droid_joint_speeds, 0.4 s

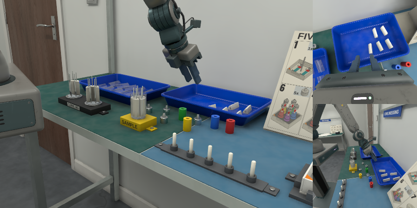R joints 4 39 -2 114 -42 -8 -146, 637 -43 112, 54 2 -84, 7 -100 3, 30. Torso joints 572. Base. Camera 71 -678 304, 53 79 -31, 83 -56 2

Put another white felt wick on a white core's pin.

[-0.14, 0.45, -0.37, -0.15, 0.33, -0.75, -0.16, 0.73, 0.001, 0.000, 0.000, 0.000]
